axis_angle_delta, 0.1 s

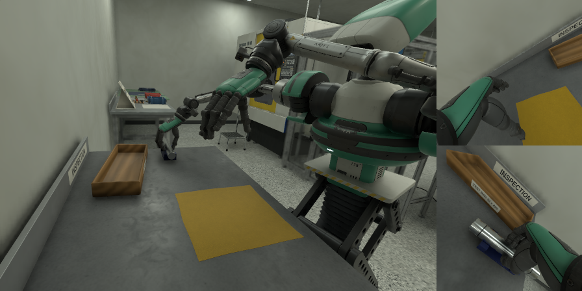R 437 -573 918, 0 0 -100, 99 -13 0, 26, tips 16 26 124, 21 67 125, 4 66 125, -12 65 121, -28 63 110. L 492 -72 1122, 0 0 -100, -100 0 0, 96, tips 15 12 123, 21 -106 124, 4 -106 125, -13 -107 122, -28 -104 102. Base. Camera 777 310 1233, -54 -78 -30, -83 55 8

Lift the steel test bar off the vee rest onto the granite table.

right position: 0.0 0.0 1.6; rotation: -0.16 -0.90 -0.41 0.1; gripper: 1.1; thumb: 0.2 3.2 -1.2; index: -0.1 -1.8 -0.6; middle: 0.0 -0.9 -0.3; ring: 0.0 -0.5 -0.1; little: 0.0 0.1 0.0
left position: 0.0 0.0 0.0
